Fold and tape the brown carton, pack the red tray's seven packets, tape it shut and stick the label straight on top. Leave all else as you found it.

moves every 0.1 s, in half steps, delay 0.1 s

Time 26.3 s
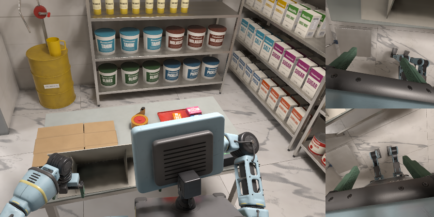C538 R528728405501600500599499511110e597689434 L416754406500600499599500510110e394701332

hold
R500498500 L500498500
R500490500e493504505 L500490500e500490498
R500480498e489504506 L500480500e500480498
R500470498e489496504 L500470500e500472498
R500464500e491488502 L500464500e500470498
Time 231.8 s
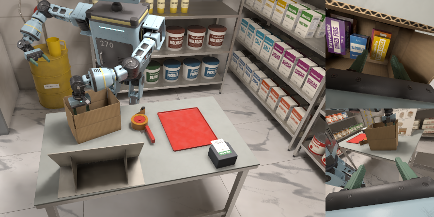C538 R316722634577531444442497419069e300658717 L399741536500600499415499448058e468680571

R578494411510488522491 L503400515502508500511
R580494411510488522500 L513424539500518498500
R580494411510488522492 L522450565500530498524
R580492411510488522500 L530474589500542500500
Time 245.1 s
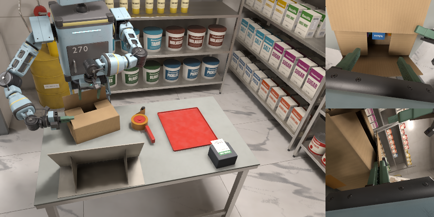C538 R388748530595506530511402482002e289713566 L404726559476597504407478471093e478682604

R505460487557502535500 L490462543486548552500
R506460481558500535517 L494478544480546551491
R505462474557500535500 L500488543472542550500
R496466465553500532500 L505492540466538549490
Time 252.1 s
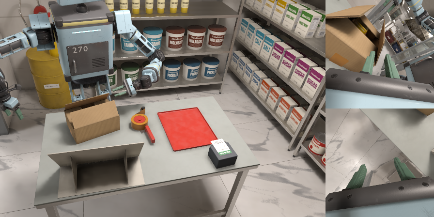C538 R322728503506598516594500467069e274670556 L437735580410521462458438567025e502718676

B500502502
B498507507
B497514514
B495521521
B494526527
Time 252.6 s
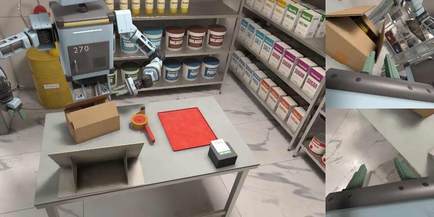C538 R329728504505598517595500469069e282670556 L442735584411521460456438565025e506718684

B493530531
B492532534
B492533534
B492531533
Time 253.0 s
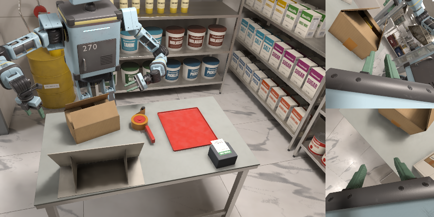C538 R354728509504598517598500479069e302670555 L459735599415521451450438561025e512718706

B493528530
B494524525
B496519519
B497512512
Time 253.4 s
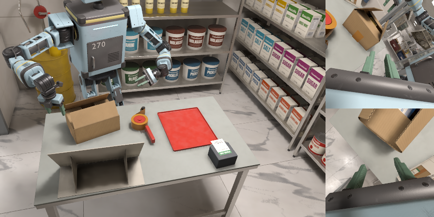C538 R376728515502598517599500487069e319670557 L472735614420521444445438556025e516718723

B499505506
B504503509
B512507521
B520513536
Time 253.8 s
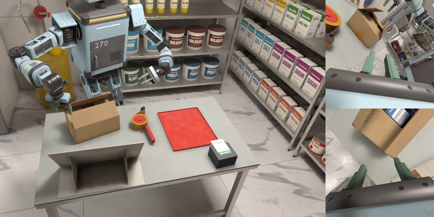C538 R382728515502599517600500490069e326670554 L475735618421521442443438555025e517718727

B526519550
B531524561
B534527567
B536528571
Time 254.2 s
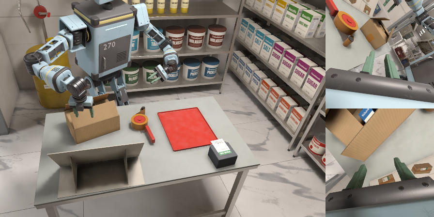C538 R423728510499598517600500506069e363670539 L498735626432521430435438545025e522718742

B536527571
B534526568
B530523560
B526519551
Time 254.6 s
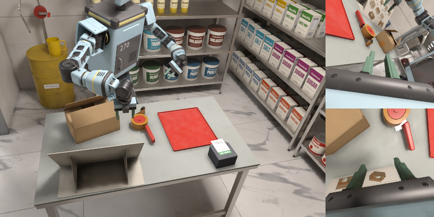C538 R475728514495598517596500527069e410670529 L525735643448521417428438530025e523718761

B520514538
B512509524
hold
hold
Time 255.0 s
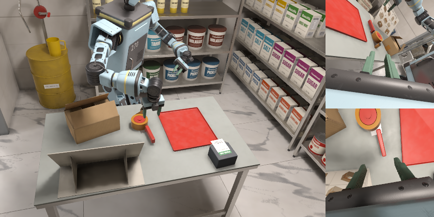C538 R501728520493598516593501537069e429670528 L537735653456521412425438523025e523718768

hold
hold
hold
hold
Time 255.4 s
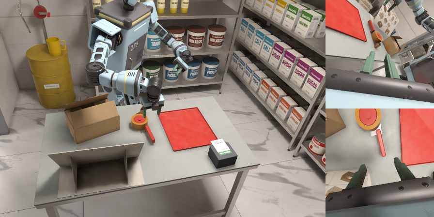C538 R499728519494598516593500536069e428670528 L536735653456521413425438523025e523718768

R500500500
hold
hold
hold
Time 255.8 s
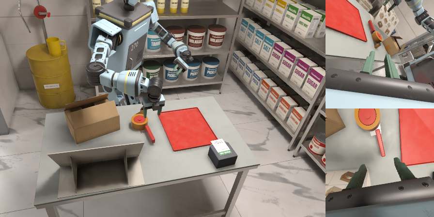C538 R499728519494598516593500536069e428670528 L536735653456521413425438523025e523718768

R504550501
R504600501
R504624501
R506612499
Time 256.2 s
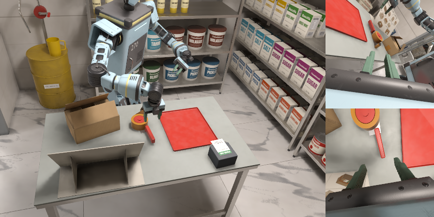C538 R500742520493598516593500536069e430676529 L536735653456521413425438523025e523718768

R504568501
R500522500
hold
hold
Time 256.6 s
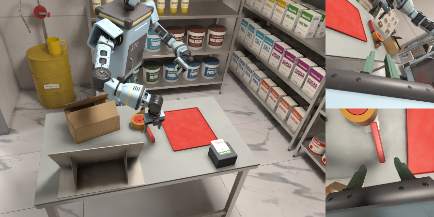C538 R500754520494598516593500536069e432679530 L536735653456521413425438523025e523718768

hold
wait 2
R500498498
hold
hold
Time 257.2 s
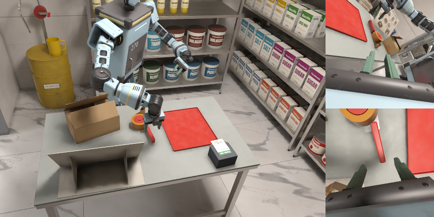C538 R500754519494599516593500536069e432679530 L536735653456521413425438523025e523718768

hold
R494512519515498505497
R487524536530498512495
R486530544536500515500
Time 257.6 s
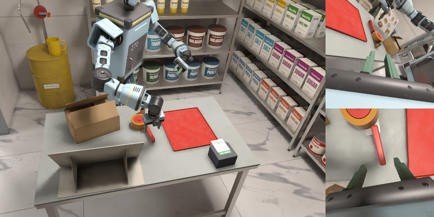C538 R499756523489596527593500537064e434681530 L536735653456521413425438523025e523718768

R488526543536500515497
R486526542534498514500
R486526542534498514497
R486526542536500515500
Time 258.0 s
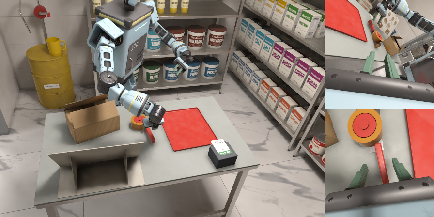C538 R496762532479584550593500537058e442687533 L536735653456521413425438523025e523718768

R486526540536500513500
R487528538532500512500
R487534534526498511500
R491548527517498507500
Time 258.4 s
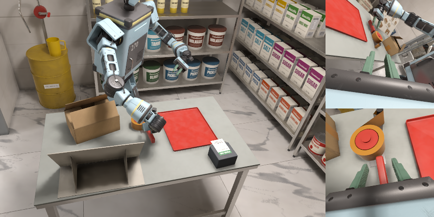C538 R493768541472567569593500537058e450696538 L536735653456521413425438523025e523718768

R494556519507500503497
R496538509
R498514502
hold
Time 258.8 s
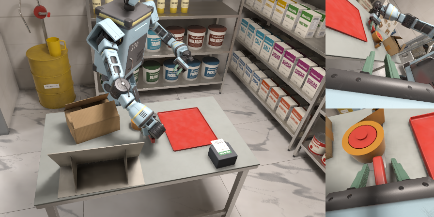C538 R492776543471564571593500537055e454701543 L536735653456521413425438523025e523718768

hold
hold
R500506502500500500485
R499512504500500500460
R499510504500500500460
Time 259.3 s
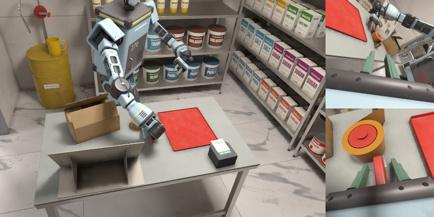C538 R492777543471564571593500537043e455701543 L536735653456521413425438523025e523718768

R500502502500500500464
hold
hold
R500500500
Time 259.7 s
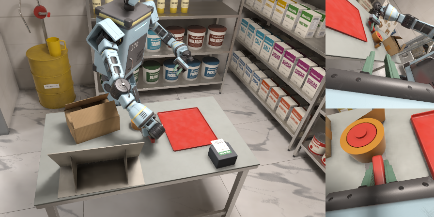C538 R492777544471564571593500538022e455702543 L536735653456521413425438523025e523718768

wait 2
R500454500 L511504451511500494522
R500410500 L523506400521502488540
R499388496 L529500379524502480534
R498388500 L530502384523500474540
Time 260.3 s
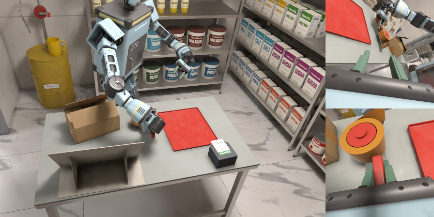C538 R492763544472565570593500537022e445693536 L540736636457534416420442517063e533718753

R500388500500498500500 L534492386521498465527
R504394499496496499500 L535484389520496461529
R511410494489490494500e487452483 L539472391515494454500
R519428485478482490500 L544464394512494449505
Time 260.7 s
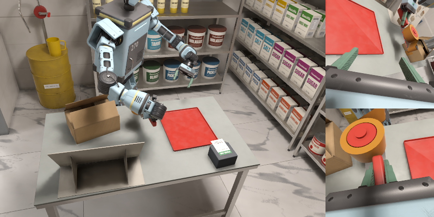C538 R493741543471570566591499541022e439683531 L547732611472555421406466509107e545710729

R530444479464474483500 L547452401510492445500
R540452473457470478500 L545446411506492446500
R549452468453468477500 L529462444502494466500
R553448465451468477500
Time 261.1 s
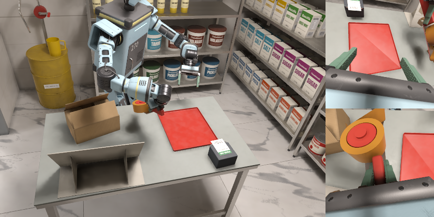C538 R501731537473590533580502560022e441675530 L555723593496564423400499504109e549700711

R562440465451468477500 L504500501
R568432464452468475500
R576424461454468475500
R581418456458468474500
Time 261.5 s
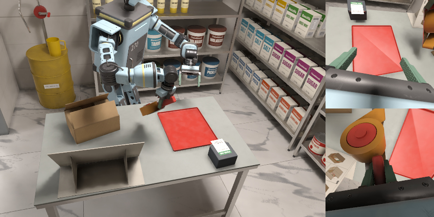C538 R516717528488599492564514576022e446669530 L556723593497564423400500503109e549700711

R587412459464466473500
R589410462473464471500
R590410466484462466500
R589412468493458462500
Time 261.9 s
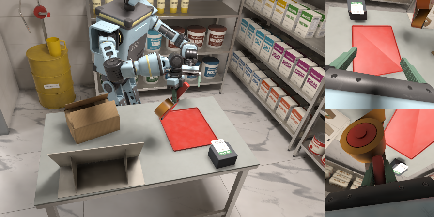C538 R535698520516595472545518587022e451663531 L556723593497564423400500503109e549700711

R582418473498454459500e496482499
R575424478500452455500e490488498
R566430482502452456500
R556438486504454458500
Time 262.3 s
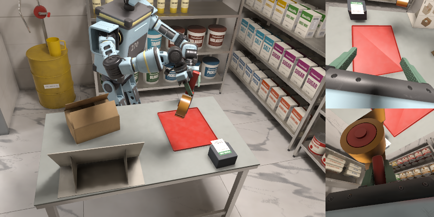C538 R552682515554583485516508598022e450661531 L556722593497564423400500503109e549699711

R532466490503472474500
R511486496
R502496500
L500498502
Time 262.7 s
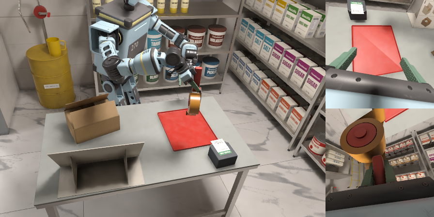C538 R557678514564577493504505600022e450662531 L556723593497564423400500503109e549700711

hold
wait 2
R500500502 L498500500
hold
hold
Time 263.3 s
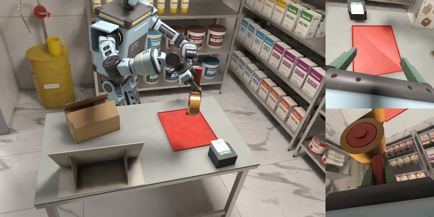C538 R557678514564577493504505600022e450662531 L555723593497564423400500503109e549700711

hold
B499500498
B498500491
B496500481
B494500471
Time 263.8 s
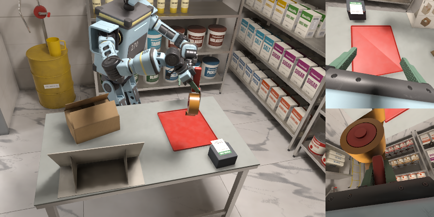C538 R554678512564577492506505600022e446662532 L554723591496564423400499505109e549700708

L498498502500500498500 B492500462
B490500453
B489500445
B487501439
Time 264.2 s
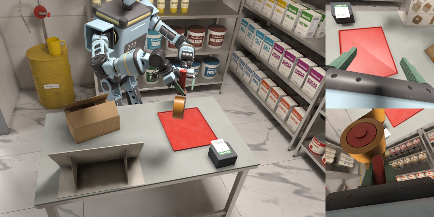C538 R530678502562577484518505598022e423662535 L539723580487564425402500518109e550699696

B486501433
B485501428
B484501424
B484501421
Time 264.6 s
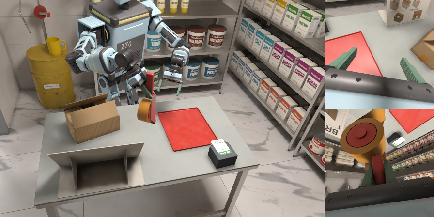C538 R487678492558577472538505592022e389662547 L513723567471564429407500538109e547699677

R500498502498498500500 B484501420
B483501420
B483501421
B484501423
